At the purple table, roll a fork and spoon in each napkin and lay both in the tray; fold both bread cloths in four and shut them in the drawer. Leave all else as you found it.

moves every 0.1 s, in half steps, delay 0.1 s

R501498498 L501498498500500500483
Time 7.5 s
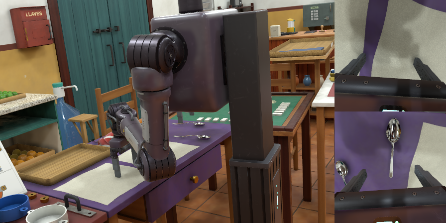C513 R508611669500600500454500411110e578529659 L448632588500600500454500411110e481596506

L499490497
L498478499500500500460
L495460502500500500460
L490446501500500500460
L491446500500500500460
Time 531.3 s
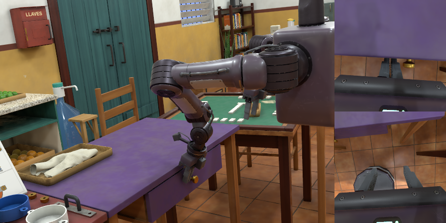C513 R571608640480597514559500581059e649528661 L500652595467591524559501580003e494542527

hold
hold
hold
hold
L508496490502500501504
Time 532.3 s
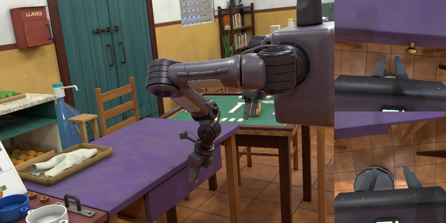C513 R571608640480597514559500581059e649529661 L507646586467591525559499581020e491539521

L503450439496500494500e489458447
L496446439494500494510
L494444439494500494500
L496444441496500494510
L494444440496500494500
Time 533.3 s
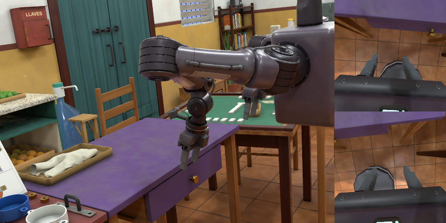C513 R571608640480597514559500581059e649529661 L502619554476595518559500581056e492523483

L480456438497500497500e535506415
L482462443497500497500
L486470455497500497500
L491478471
L497488486498500499500
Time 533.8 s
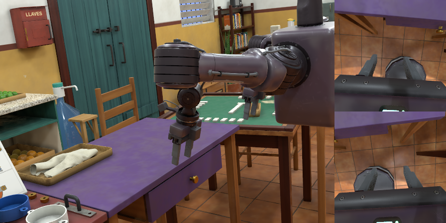C513 R571608639480597514559500581059e649529661 L497609540480597515559499581059e501525459

L499496496
L501500498
hold
hold
hold
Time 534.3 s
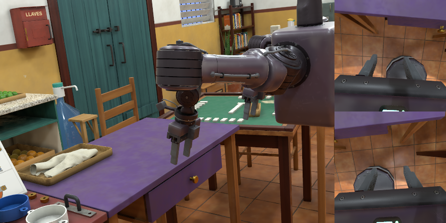C513 R571608640480597514559500581059e649529661 L497608539480597515559500581059e502526457

hold
L503500499
hold
hold
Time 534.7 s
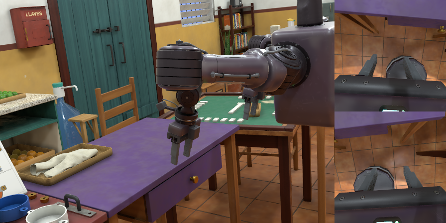C513 R571608640480597514559500581059e649529661 L497608538480597515559500581059e502526457

hold
hold
hold
hold
hold
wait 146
done
